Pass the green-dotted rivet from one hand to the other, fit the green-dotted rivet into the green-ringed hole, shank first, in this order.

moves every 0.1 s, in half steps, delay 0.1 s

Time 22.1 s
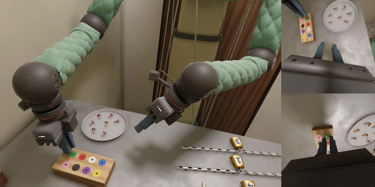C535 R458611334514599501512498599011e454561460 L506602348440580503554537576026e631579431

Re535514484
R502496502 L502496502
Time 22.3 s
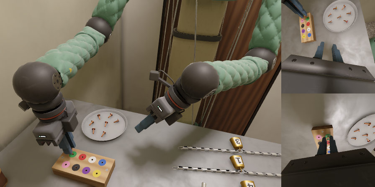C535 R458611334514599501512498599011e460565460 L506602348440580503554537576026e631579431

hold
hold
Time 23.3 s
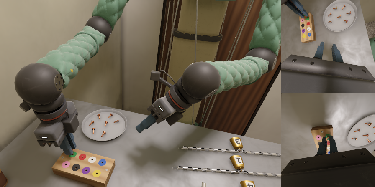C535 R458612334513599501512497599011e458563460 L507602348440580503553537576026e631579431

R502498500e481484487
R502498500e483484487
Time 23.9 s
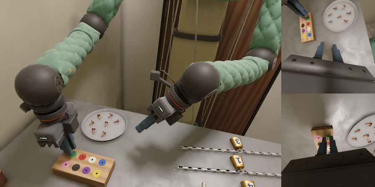C535 R458613334513599501512498599011e453560460 L506602348440580503553537576026e631579431

R502500502
R502498502
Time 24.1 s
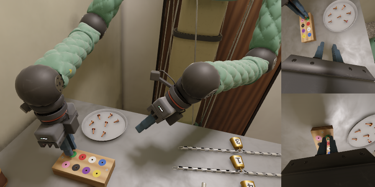C535 R458613334513599501512498599011e453560460 L506602348440580503554537576026e631579431

hold
hold
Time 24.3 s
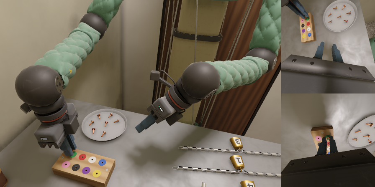C535 R458613334513599501512498599011e453560460 L506602348440580503553537576026e631579431

Re515506485
Re539518484
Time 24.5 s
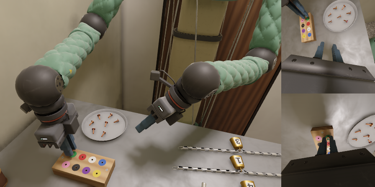C535 R458613334513599501512498599011e453560460 L506602348440580503553537576026e631579431

Re557528483
Re565530482
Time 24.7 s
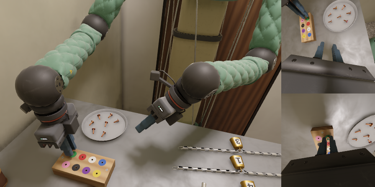C535 R458613334513599501512498599011e456562460 L506602348440580503553537576026e631579431

Re563528478
Re566524476
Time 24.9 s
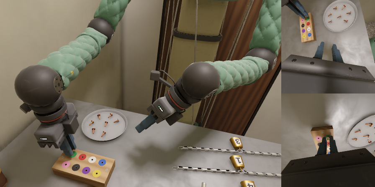C535 R458613334513599501512498599011e462566460 L506602348440580503553537576026e631579431

Re564520476
hold
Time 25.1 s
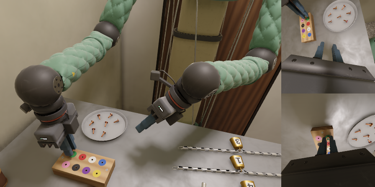C535 R458613334513599501512498599011e469569459 L507602348440580503553537576026e631579431

Re519504483 L502498502
hold
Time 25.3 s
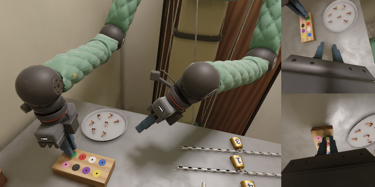C535 R458613334513599501512498599011e473570458 L506602348440580503553537576026e631579431

hold
hold
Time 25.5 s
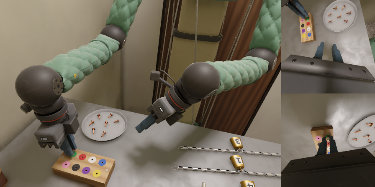C535 R458613334513599501512498599011e474571458 L506602348440580503553537576026e631579431

R502496500500500504500e491492489
R502498500500500506500e480488493
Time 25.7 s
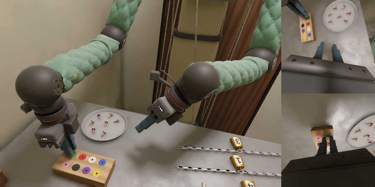C535 R458613334513599501512498599011e474571458 L506602348440580503553537576026e631579431

R504498502499500510500e474488496
R504500502499500514500e474488498
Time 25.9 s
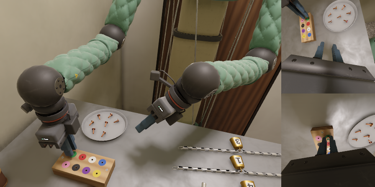C535 R458613334511599501512498599011e473570458 L506602348440580503554537576026e631579431

R504504502499500514500e476488499
R504506500499500512500e476488497
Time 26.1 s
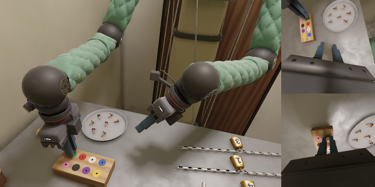C535 R459614334507600501512499599011e470569459 L506602348440580503553537576026e631579431

R504508502500500508500e478488495
R504506502e480488493
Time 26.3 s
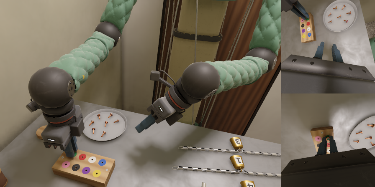C535 R459615334502600500512499599011e467568460 L506602348440580503553537576026e631579431

R502504502498500502500e481486491
R502502502e481488491
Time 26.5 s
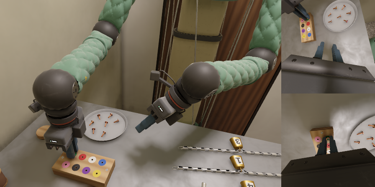C535 R459616334500600500512500599011e465567460 L506602348440580503553537576026e631579431

hold
hold
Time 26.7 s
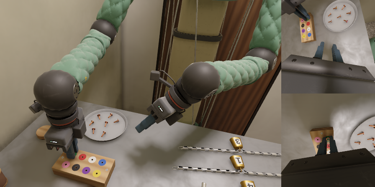C535 R459616334500600500513500599011e463566461 L506602348440580503553537576026e631579431

hold
R502498502500500500513
hold
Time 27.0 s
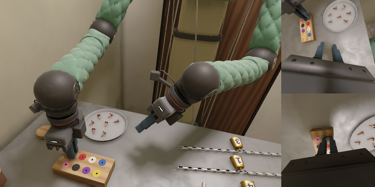C535 R459616334500600500513500599011e462566461 L506602348440580503553537576026e631579431

hold
R502498502
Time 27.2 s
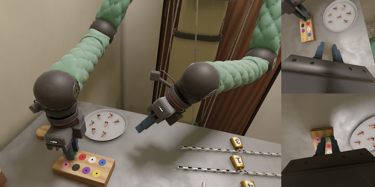C535 R459616334500600500513500599023e462566461 L506602348440580503553537576026e631579431

hold
R504492500e491492489
R508482498496500500500e478486493
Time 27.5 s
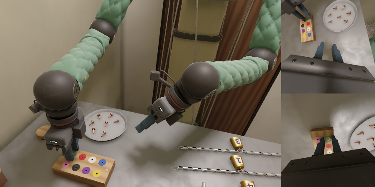C535 R459616334500600500513500599023e462566461 L506602348440580503553537576026e631579431

R518462495486500497500e462480506
R535446490476502495500e455478517
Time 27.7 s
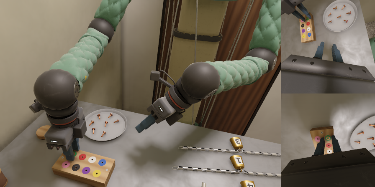C535 R459615333500600499513501599024e460565461 L506602348440580503554537576026e631579431

R547432487468502492500e472490526
R555430483463502490500e500508530
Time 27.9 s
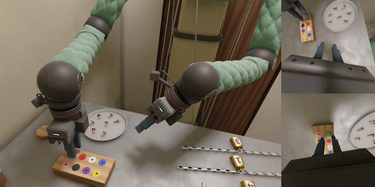C535 R462610332502600491513509599024e455563464 L506602348440580503554537576026e631579431

R549442485469502490500
R535462490478502495500
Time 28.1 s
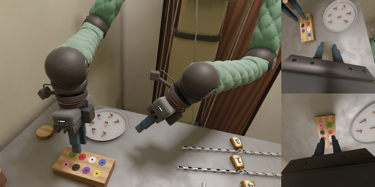C535 R468603331505598478514521597024e454563468 L506602348440580503553537576026e631579431

R516480495488500497500
hold
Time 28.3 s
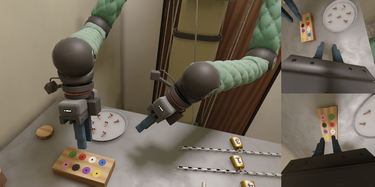C535 R471599329507595470516528595024e455565470 L507602348440580503553537576026e631579431

hold
hold
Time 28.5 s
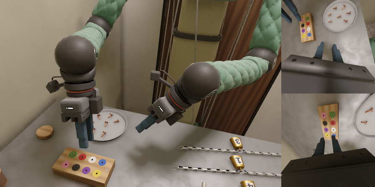C535 R472599329507595469516530594024e455565471 L507602348440580503553537576026e631579431

hold
hold
